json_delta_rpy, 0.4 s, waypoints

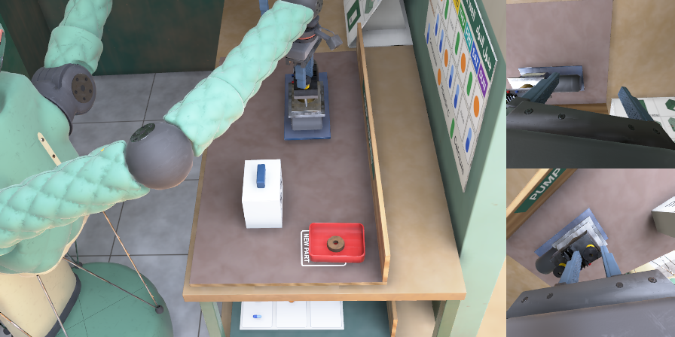R 684 387 192, 0 0 -100, -12 -99 0, 37. L 533 619 238, 0 0 -100, 0 100 0, 110. Camera 1005 -724 1125, -27 62 -73, 95 31 -9

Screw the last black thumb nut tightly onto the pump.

{"right": {"position": {"x": 0.3, "y": 0.8, "z": -0.3}, "rotation": {"roll": 0.0, "pitch": 0.1, "yaw": 52.3}}, "left": {"position": {"x": 0.2, "y": -0.1, "z": -0.2}, "rotation": {"roll": 0.1, "pitch": 0.0, "yaw": 0.0}}}
